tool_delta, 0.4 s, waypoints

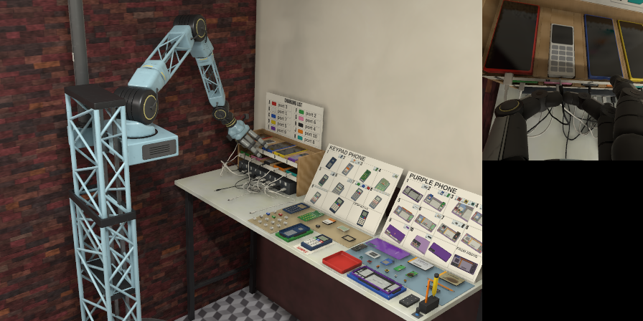R 61 893 2660, 54 79 28, 59 -12 -80, 0, tips 0 -13 157, 30 95 177, 0 10 162, -30 95 176. Camera 1063, 0 34 94, 100 -1 0

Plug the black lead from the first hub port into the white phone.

R501502499501500501501t500503499i500500500m500493496r500499500
